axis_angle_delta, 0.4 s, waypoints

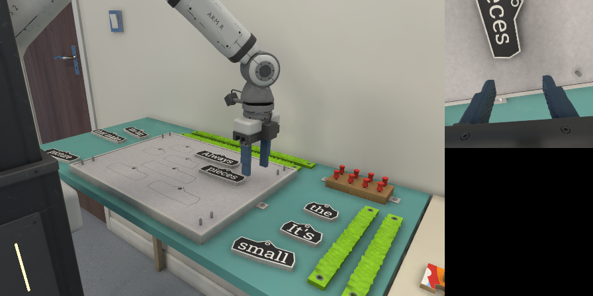R -280 -478 871, 1 0 -100, -1 -100 0, 56. Base. Camera -698 75 1183, 64 -68 -36, -73 -69 0

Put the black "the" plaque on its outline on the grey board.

position: -12.6 -2.2 -2.1; rotation: 0.00 0.18 -0.98 2.9
base: 0.0 0.0 0.0
